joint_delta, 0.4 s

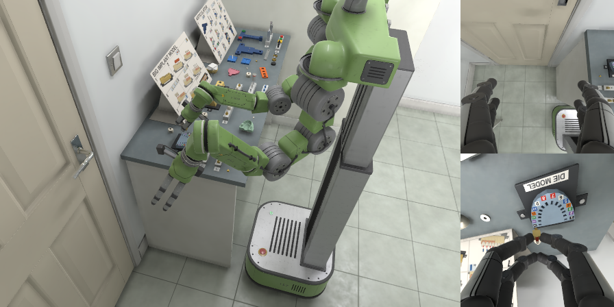R joints -26 7 29 74 128 104 95, 604 -33 85, 48 -13 -87, 25 97 0, 6, tips 18 -11 146, 18 11 146, -18 5 145, -18 -6 145. L joints 47 -12 77 75 128 164 163, 443 460 298, 46 0 -89, 0 -100 0, 126, tips 18 74 147, 18 -74 147, -18 -74 147, -18 74 147. Torso joints 731. Base. Camera 134 1037 1085, 16 -68 -71, -97 -26 3

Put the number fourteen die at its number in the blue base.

R535498494503574449416494t500512494i500481491m500484491r500517492 B500500500
